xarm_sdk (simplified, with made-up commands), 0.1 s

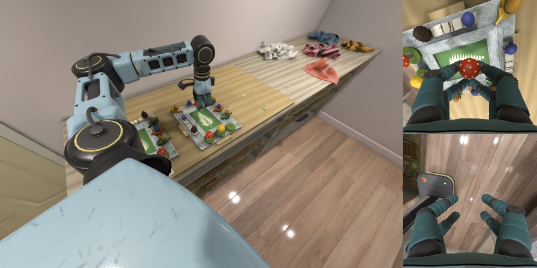R 308 -398 970, 0 0 -100, 19 -98 0, 40, tips 18 -28 131, 19 28 131, -19 28 131, -19 -28 131. L 423 384 947, 0 1 -100, 43 90 1, 12, tips 19 14 130, 19 -15 131, -19 -8 127, -19 5 128. Base. Head 46 53. Camera 103 53 1347, 41 43 -80, 72 -69 0
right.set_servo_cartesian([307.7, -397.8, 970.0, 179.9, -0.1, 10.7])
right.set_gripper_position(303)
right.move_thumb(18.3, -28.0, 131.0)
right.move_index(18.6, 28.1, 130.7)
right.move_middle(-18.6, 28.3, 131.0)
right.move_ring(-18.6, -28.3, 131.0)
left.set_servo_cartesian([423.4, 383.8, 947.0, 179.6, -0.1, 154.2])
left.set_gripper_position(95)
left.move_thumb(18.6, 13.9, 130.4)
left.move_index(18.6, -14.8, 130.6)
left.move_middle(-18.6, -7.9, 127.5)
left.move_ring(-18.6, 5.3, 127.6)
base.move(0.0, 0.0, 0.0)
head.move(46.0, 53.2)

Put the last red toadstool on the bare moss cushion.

right.set_servo_cartesian([307.9, -398.0, 969.9, 180.1, -0.3, 10.7])
right.set_gripper_position(304)
right.move_thumb(18.3, -27.8, 131.1)
right.move_index(18.6, 28.2, 130.6)
right.move_middle(-18.6, 28.4, 130.9)
right.move_ring(-18.6, -28.4, 130.9)
left.set_servo_cartesian([446.9, 320.5, 944.8, 180.2, 0.1, 148.7])
left.set_gripper_position(1)
left.move_thumb(18.6, 6.1, 127.8)
left.move_index(18.6, -2.3, 125.9)
left.move_middle(-18.6, -4.6, 126.1)
left.move_ring(-18.6, 3.1, 126.3)
base.move(0.1, 0.0, 0.0)
